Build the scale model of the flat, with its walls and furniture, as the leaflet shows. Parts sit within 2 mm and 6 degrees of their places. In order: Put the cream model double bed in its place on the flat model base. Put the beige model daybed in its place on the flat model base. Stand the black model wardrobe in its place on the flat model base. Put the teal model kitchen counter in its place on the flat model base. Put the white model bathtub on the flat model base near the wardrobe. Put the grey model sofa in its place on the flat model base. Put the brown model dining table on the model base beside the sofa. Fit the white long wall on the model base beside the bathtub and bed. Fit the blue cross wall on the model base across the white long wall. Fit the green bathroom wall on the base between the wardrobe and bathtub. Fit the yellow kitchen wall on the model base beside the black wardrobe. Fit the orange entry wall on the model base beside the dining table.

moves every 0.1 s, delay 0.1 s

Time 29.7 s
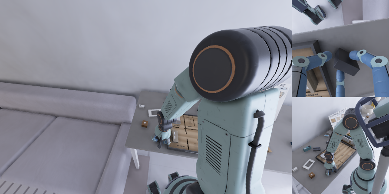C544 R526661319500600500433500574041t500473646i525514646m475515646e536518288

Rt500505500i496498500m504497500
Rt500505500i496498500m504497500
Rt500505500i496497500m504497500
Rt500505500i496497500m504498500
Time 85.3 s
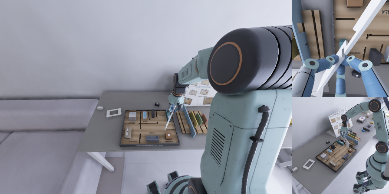C544 R545634358502600500415501552002t500488647i505505646m493505645e545517290

R444500493500529501500
R444502493500528501500
R445505493500528501500
R447510494499528501500
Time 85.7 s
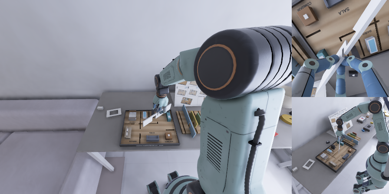C544 R521634355502600499444502583002t500488647i505505646m493505645e538518289

R449516494499528501500
R457522495500526501500
R470528497500522501500
R483528499500516501500
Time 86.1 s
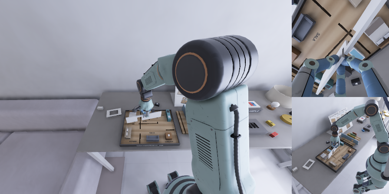C544 R500641351502600498482502598002t500488647i505505646m493505645e529522293

R493523500500508501500
R498514499500503501500
hold
R501501500
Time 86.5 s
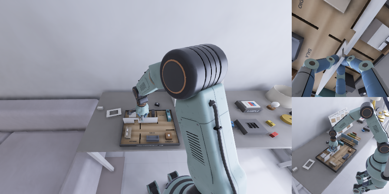C544 R495650351501600498497502600002t500488647i505505646m493505645e525527298

hold
R500500500
R500502499501499501500
R501505498502499501500
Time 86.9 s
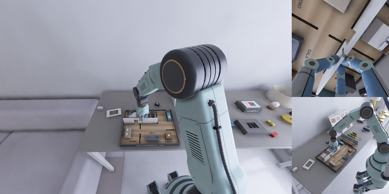C544 R495651351501600498498502600002t500488647i505505646m493505645e525527298

R502506497503499500500
R501505499
R500503499
R500502499
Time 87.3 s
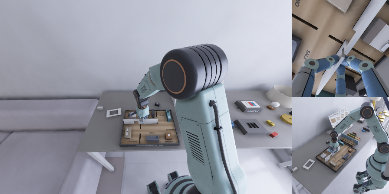C544 R496653350500600501496499600002t500488647i505505646m493505645e525526298

R499501499
hold
R499501501498500500500
R500503503496500500500
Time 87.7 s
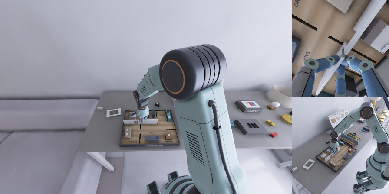C544 R495654350501600501496499600002t500488647i505505646m493505645e525527298

R501504504496500501500
R501504502497500501500
R501503501498500501500
hold
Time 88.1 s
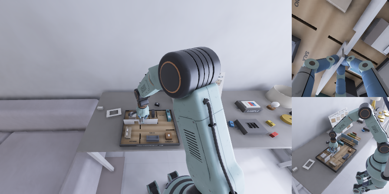C544 R495655351500600496496504600002t500488647i505505646m493505645e524529301

R500501500
Ri487489490
hold
Rt500507497i493494496m506496497
R500500500t500501500i499500500m501500500
Rt500498500i502501500m498501500
Rt500497500i503501500m498501500
